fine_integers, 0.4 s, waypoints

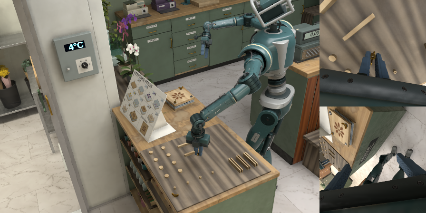R 526 -93 1069, -16 55 -82, 19 -80 -57, 110. L 133 717 930, 3 -6 -100, -98 -18 -1, 13. Base. Camera -494 1814 2034, 51 -67 -54, -82 -56 -9
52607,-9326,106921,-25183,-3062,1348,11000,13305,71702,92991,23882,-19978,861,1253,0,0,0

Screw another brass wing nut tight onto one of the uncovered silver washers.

52580,-9335,106944,-25182,-3064,1337,11000,24099,61663,95548,23615,-19730,1338,0,2,-4,1
